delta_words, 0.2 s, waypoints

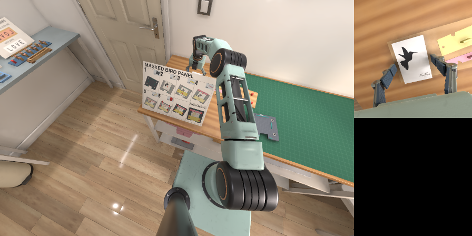R 140 660 710, 5 99 11, 90 0 -43, 109. Base. Head 20 62. Camera 1515, 0 88 47, 100 0 0

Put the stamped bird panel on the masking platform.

R down 3 tipaway 0 close 21 B500500500
